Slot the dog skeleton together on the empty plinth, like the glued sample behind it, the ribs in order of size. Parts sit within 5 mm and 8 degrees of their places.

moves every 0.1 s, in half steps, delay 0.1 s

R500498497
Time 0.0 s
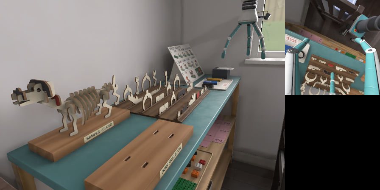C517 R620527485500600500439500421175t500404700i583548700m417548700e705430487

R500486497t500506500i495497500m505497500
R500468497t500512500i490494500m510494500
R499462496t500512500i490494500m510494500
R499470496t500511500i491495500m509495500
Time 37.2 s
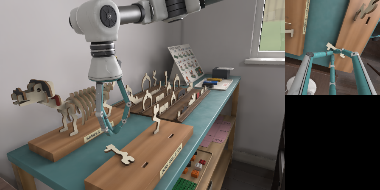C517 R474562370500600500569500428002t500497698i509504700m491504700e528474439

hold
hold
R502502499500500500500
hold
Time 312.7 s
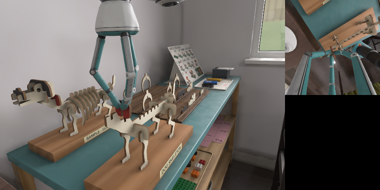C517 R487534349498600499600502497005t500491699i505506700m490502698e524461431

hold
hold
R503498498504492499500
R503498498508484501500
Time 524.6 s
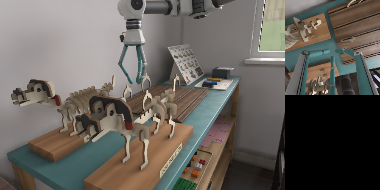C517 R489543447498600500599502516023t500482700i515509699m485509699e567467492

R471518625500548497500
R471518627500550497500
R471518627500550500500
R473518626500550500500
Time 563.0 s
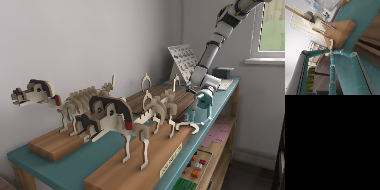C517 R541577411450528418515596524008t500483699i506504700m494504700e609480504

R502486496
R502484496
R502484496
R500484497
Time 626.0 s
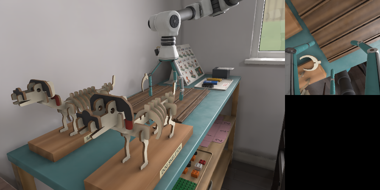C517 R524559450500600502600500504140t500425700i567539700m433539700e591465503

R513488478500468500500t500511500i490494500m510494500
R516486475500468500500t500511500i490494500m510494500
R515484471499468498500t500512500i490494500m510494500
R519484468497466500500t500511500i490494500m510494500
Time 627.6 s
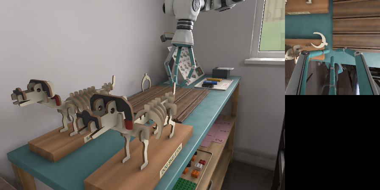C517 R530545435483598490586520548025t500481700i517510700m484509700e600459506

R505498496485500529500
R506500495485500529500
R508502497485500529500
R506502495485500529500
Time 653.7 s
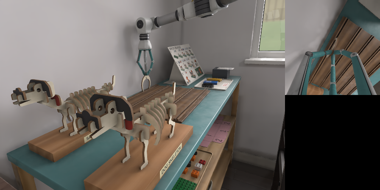C517 R501554546500600500585500448002t500492700i506505699m496505699e576466497

R514460485
R523462470e536476518
R534466452e561476527
R543470435
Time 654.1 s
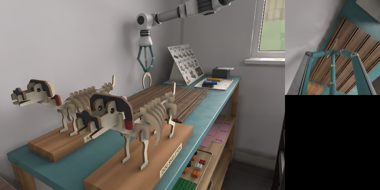C517 R503549544500600500585500448002t500492700i506505699m496505699e580463499

R546476425
R543482425
R534486432
R523488445
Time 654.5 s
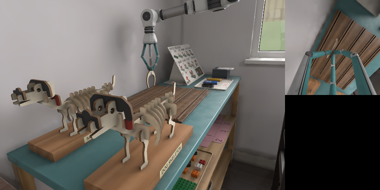C517 R509545534500600501585500448002t500492700i506505699m496505699e593459504

R515490464
hold
hold
hold
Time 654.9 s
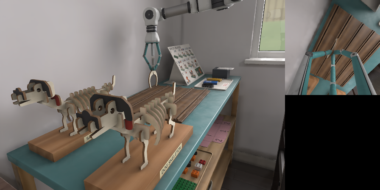C517 R511544528500600500585500448002t500492700i506505699m496505699e598458505

hold
hold
hold
R500498497
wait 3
R504496482500492500500
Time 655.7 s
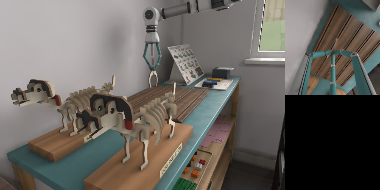C517 R511545528500600500585500448002t500492700i506505699m496505699e598458505

R503494465500484500500
R505492446501476502500
R505490434501470502500
R506488422501466502500
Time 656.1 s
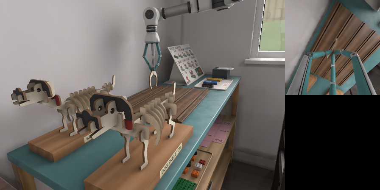C517 R511544524500600500589500454002t500492700i506505699m496505699e599458506

R505488414501462502500
R506488405500458500500
R507488400500456500500
R506486395500452500500
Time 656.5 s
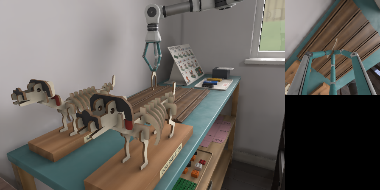C517 R512543512499600501596501472002t500492700i506505699m496505699e602457506

R506486392500452503500
R507486390500450503500
R507486387500450503500
R507486387501450502500
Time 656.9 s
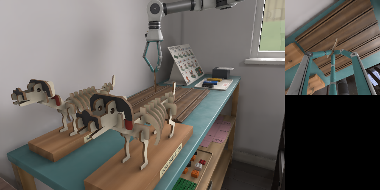C517 R513541496498600501600502498002t500492700i506505699m496505699e603457506

R506486388500450500500
R507486390500450500500
R508486394500452500500e475496497
R506486398501454502500
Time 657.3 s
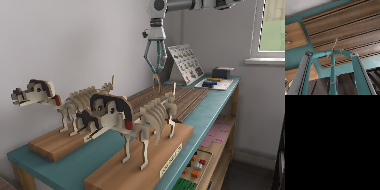C517 R514540478497600501597503526002t500492700i506505699m496505699e600457506

R505488404501456502500
R505490411501460502500
R506490418498464501500
R506490428498468501500
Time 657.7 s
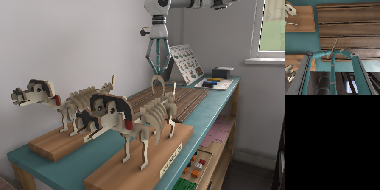C517 R515538463496600501587503549002t500492700i506505699m496505699e595457505

R505490441500472500500
R504494459500482500500
R503496478500490500500
hold
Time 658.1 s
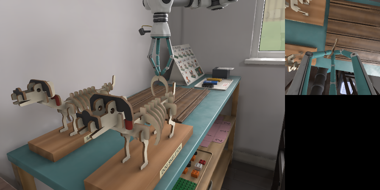C517 R515537453496600500579503562002t500492700i506505699m496505699e591458504

hold
hold
hold
R502472496
R499446488
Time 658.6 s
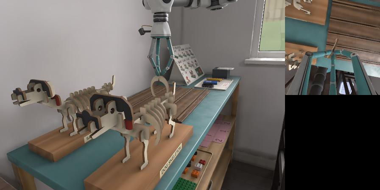C517 R515537452496600500577503563002t500492700i506505699m496505699e590458504

R493424460501498502500
R486418428501494502500
R478426394500490500500
R472438373502488499500
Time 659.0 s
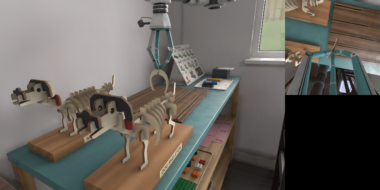C517 R514528448495600500577504564002t500492700i506505699m496505699e587456502

R469448363502486499500e390488450
R468454359500486500500e387486440
R470458357500486500500e389484433
R470462357501486502500
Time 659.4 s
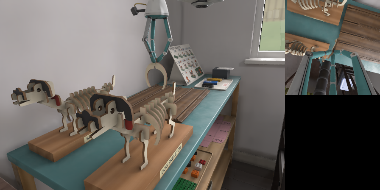C517 R510519427496600500572503569002t500492700i506505699m496505699e569455494

R470464357501484502500
R470466357500484503500
R470468357498484501500
R470470357498486501500
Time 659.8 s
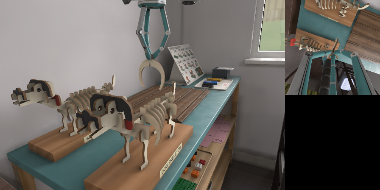C517 R505514405495600500566503575002t500492700i506505699m496505699e552452481

R470472357498486501500
R470476357500486503500
R472498361500486503500
R474526369501488502500
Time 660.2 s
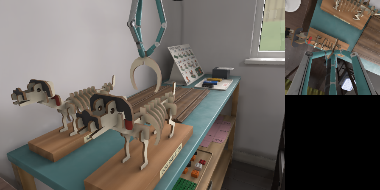C517 R500509383495600499560504580002t500492700i506505699m496505699e537450463

R480568400500490500500
R486602435e479548456
R495622466498498501500e493556480
R500626487
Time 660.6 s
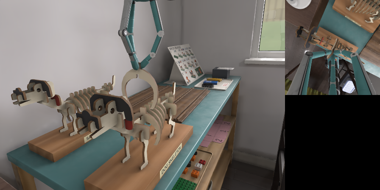C517 R496517365495600500555503583002t500492700i506505699m496505698e530454448

R504610495
R503588498
R503556498
hold
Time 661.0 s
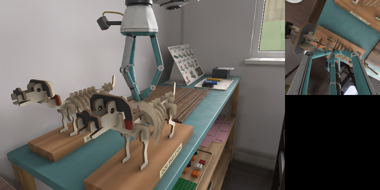C517 R496536364495600499555504583002t500492700i506505699m496505698e530462448

hold
hold
hold
hold
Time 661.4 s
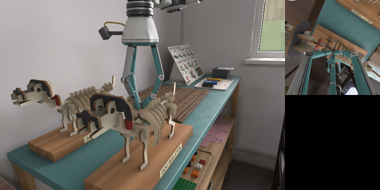C517 R496540364495600499555504583002t500492700i506505699m496505698e530464448

hold
R502502499
R502506499501498502500
R502508499
R502508499503500500500
R502508496
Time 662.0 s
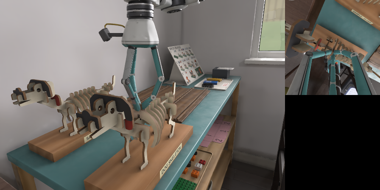C517 R496541364494600499555504584002t500492700i506505699m496505698e530464448

R502510496503500498500
R502512496505500496500
R500514497t500504499i500497500m497497502
R500516497t500505499i500496500m496495503
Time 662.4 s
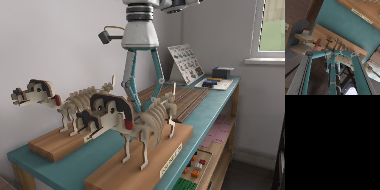C517 R496542364495600501555502584002t500492700i506505699m496505698e529465446

R500516497t500508499i500494500m496493503
R502516499503500500500t500511498i499492500m498490501
R502514499t500513497i498490499m502489498
Rt500515495i498488498m505488495
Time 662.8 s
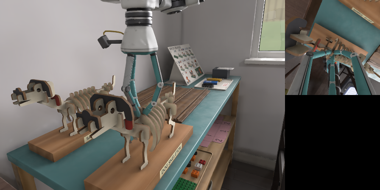C517 R496544364496600502555501584005t500491701i506505701m491505703e529466445

hold
R500504497
R500500497t500504498i500498499m503499498
Rt500506496i500497498m505498497
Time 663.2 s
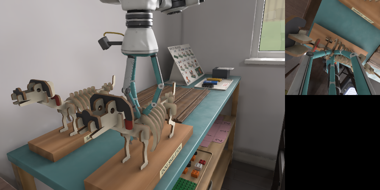C517 R496545364496600503555500584004t500491701i506505701m492504701e529466445

Rt500508494i500495496m506496495
Rt500511494i499493496m506493496
Rt500513494i498491496m506491496
R503496498t500515496i497489498m505489497
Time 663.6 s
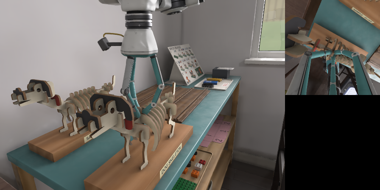C517 R495545364496600503555500584004t500491698i507505698m495506698e529466445

hold
Rt500502501i499499501m499498501
Rt500501499m500499500
Rt500500499i500500499m500500499
